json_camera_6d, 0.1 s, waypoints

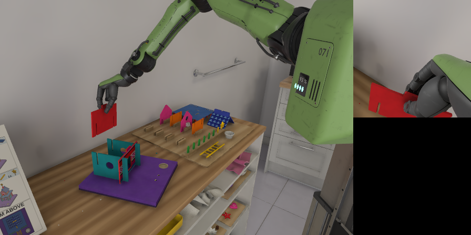R -255 -30 910, -22 97 9, -90 -24 36, 0, tips 15 39 124, 24 53 125, 6 54 125, -10 43 56. Base. Camera 1439, 3 -92 -39
{"arm": {"position": [-0.255, -0.030, 0.910], "rotation": [-0.376, 0.003, -0.927, -0.900, -0.238, 0.364], "gripper": 0.000, "thumb": [0.015, 0.039, 0.124], "index": [0.024, 0.053, 0.125], "middle": [0.006, 0.054, 0.125], "ring": [-0.010, 0.043, 0.056]}, "base": [0.000, 0.000, 0.000]}

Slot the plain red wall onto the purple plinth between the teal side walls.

{"arm": {"position": [-0.248, 0.006, 0.859], "rotation": [-0.291, 0.116, -0.950, -0.944, -0.199, 0.265], "gripper": 0.000, "thumb": [0.017, 0.049, 0.121], "index": [0.023, 0.048, 0.123], "middle": [0.006, 0.050, 0.123], "ring": [-0.010, 0.043, 0.056]}, "base": [0.000, 0.000, -0.001]}
